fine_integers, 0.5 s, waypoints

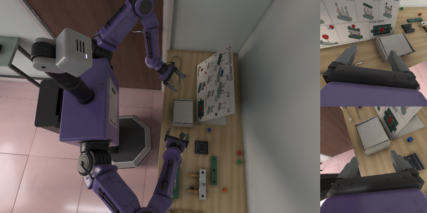R 428 -104 137, 25 67 -70, 93 -36 0, 94. L 461 202 137, 68 -45 -58, -55 -84 0, 94. Base. Camera 315 -288 1177, 2 32 -95, 100 -7 0
42806,-10394,13743,-21015,-14466,-8791,9380,46106,20218,13672,24701,-7340,12800,9400,0,0,0

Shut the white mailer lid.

42864,-10626,13703,-21031,-14499,-8740,9380,46126,20291,13644,24702,-7334,12798,9400,20,0,2
